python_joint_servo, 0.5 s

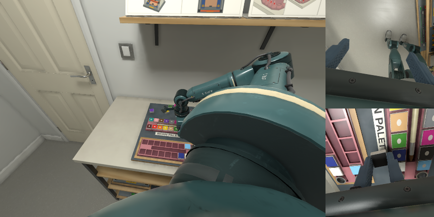R joints 53 95 -87 115 -99 62 -14, 266 -451 63, -9 2 -100, 58 -81 -7, 27. L joints -5 120 16 118 121 -84 32, 347 350 357, 0 0 -100, 0 -100 0, 110. Torso joints 493. Base. Head -52 41. Camera 82 -66 588, 47 -59 -66, -78 -62 0
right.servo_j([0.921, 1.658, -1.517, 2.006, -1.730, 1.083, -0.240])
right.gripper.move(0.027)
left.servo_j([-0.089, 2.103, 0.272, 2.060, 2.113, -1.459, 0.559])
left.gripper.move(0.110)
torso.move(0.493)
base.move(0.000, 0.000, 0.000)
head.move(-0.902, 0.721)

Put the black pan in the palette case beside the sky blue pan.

right.servo_j([0.867, 1.669, -1.547, 2.191, -1.833, 1.079, 0.040])
right.gripper.move(0.000)
